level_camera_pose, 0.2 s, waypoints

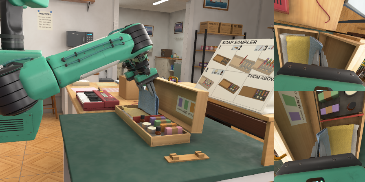R 95 224 1223, 41 90 16, -84 44 -31, 4. L 36 225 1379, 41 90 15, 84 -44 32, 4. Base. Camera 379, 1 17 98, 100 -5 0
R524556556541590516416544469004 L509556595541590515584456532004 B500500500

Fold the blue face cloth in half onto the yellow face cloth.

R524556556541590516416544469002 L509556595541590515584456532003
